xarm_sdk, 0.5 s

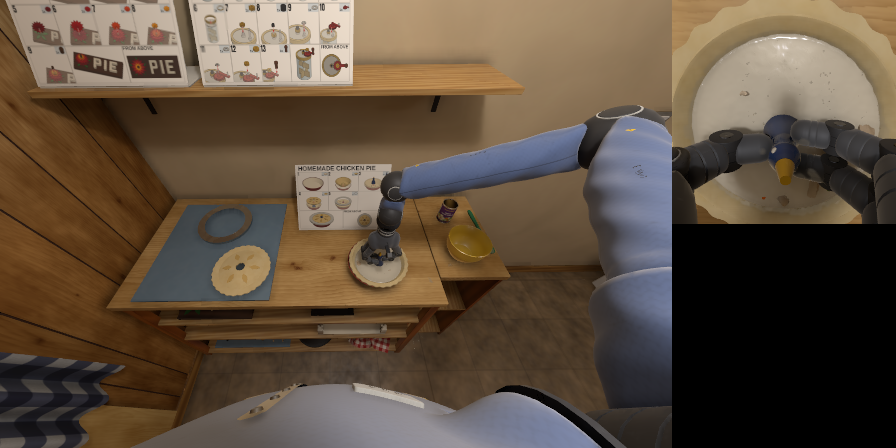R 626 -175 62, 0 -1 -100, -1 100 -1, 12, tips 0 -20 158, 15 14 159, -15 15 159. Base. Head 0 49. Camera 135 -6 839, 66 0 -75, 0 -100 0
arm.set_servo_cartesian([625.8, -174.9, 61.6, -179.6, -0.2, -179.3])
arm.set_gripper_position(69)
arm.move_thumb(0.0, -20.2, 158.0)
arm.move_index(15.2, 14.5, 159.1)
arm.move_middle(-15.2, 14.9, 159.5)
base.move(0.0, 0.0, 0.0)
head.move(0.0, 48.6)

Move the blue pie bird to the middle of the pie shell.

arm.set_servo_cartesian([627.9, -175.9, 61.2, -179.5, -0.1, -179.3])
arm.set_gripper_position(0)
arm.move_thumb(0.0, -16.2, 157.0)
arm.move_index(15.2, 10.6, 157.4)
arm.move_middle(-15.2, 10.9, 157.7)
head.move(0.0, 48.5)
